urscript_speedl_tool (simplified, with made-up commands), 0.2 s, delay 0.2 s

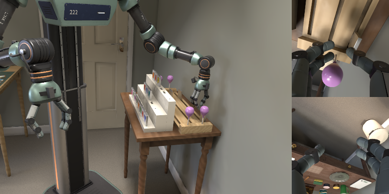R -262 365 616, 15 98 -14, 68 0 74, 56, tips 0 -37 145, 12 36 146, -12 36 146. L 323 493 1182, -3 100 -1, 87 3 49, 20, tips 0 19 145, 12 -18 147, -12 -18 147. Base. Camera 630, 2 37 93, 100 -6 0

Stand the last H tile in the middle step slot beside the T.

right: speedl(in_tool([0.000, 0.000, 0.000, 0.00, 0.00, 0.00]), a=5)
right: rq_move(141)
right: set_thumb([0.000, 0.000, 0.000])
right: set_index([0.000, 0.000, 0.000])
right: set_middle([0.000, 0.000, 0.000])
left: speedl(in_tool([-0.003, 0.037, 0.022, 0.01, 0.03, 0.18]), a=5)
left: rq_move(214)
left: set_thumb([0.000, 0.000, 0.000])
left: set_index([0.000, 0.000, 0.000])
left: set_middle([0.000, 0.000, 0.000])
set_base([0.000, 0.000, 0.00])
